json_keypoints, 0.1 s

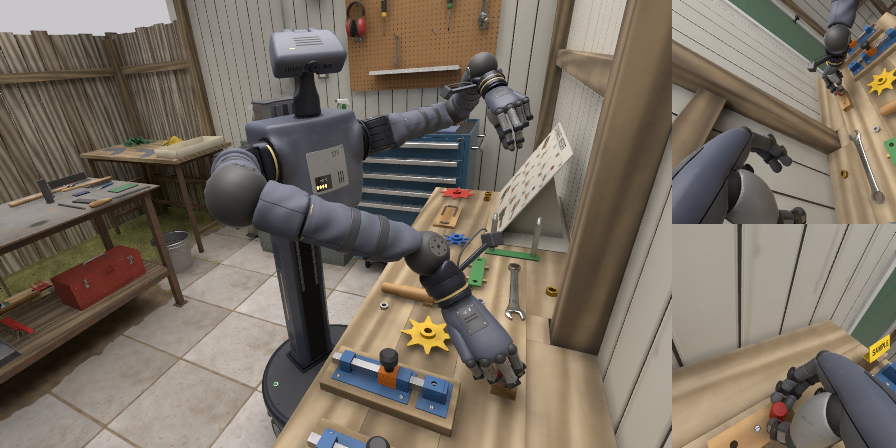R 681 -95 43, 19 36 -91, 88 -47 0, 15, tips 15 29 125, 24 59 126, 6 60 126, -10 40 66, -22 39 59. L 462 280 302, 38 5 -92, -66 72 -23, 47, tips 15 -16 124, 24 -78 126, 7 -78 125, -10 -40 66, -21 -39 59. Base. Camera 850 -530 508, -73 54 -42, 62 78 -8
{"right": {"points": [658.2, -137.5, 152.4, 666.0, -86.6, 42.6, 696.8, -102.9, 42.8], "thumb": [15.2, 29.5, 124.5], "index": [24.1, 58.8, 125.9], "middle": [6.0, 60.0, 125.6], "ring": [-9.8, 40.5, 66.4], "little": [-21.7, 39.3, 59.4]}, "left": {"points": [415.9, 273.5, 412.8, 439.4, 304.1, 294.3, 483.7, 256.0, 309.7], "thumb": [15.0, -15.8, 124.5], "index": [23.6, -77.8, 125.6], "middle": [6.8, -78.2, 125.1], "ring": [-9.7, -40.4, 66.2], "little": [-21.1, -39.3, 59.2]}, "base": [0.0, 0.0, 0.000]}

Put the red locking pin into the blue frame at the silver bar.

{"right": {"points": [658.2, -137.2, 152.1, 672.4, -89.8, 42.3, 690.1, -99.2, 42.4], "thumb": [16.2, 37.5, 122.5], "index": [23.2, 55.8, 123.9], "middle": [6.0, 54.0, 123.6], "ring": [-9.8, 40.5, 63.4], "little": [-20.7, 39.3, 56.4]}, "left": {"points": [415.9, 273.5, 412.8, 439.2, 304.3, 294.2, 483.9, 255.9, 309.8], "thumb": [14.9, -16.0, 124.5], "index": [23.5, -77.8, 125.2], "ring": [-9.8, -40.3, 65.5], "little": [-20.9, -39.4, 59.3]}, "base": [-0.1, 0.0, 0.000]}
